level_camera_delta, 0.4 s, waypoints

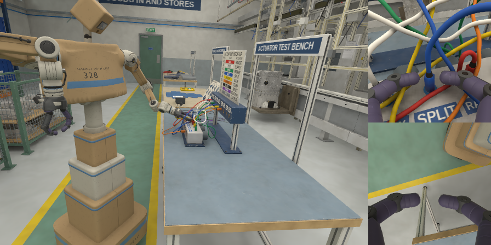R -459 309 720, -1 100 0, 23 0 97, 22, tips 0 -20 130, 0 19 131. L 91 438 1411, 95 29 -11, -13 3 -99, 25, tips 0 21 130, 0 -20 130. Base. Camera 550, 2 32 95, 100 -5 0

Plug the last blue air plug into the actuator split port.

R500500500500500500499t500500500i500500500 L499495501500500500501t500501502i500500501
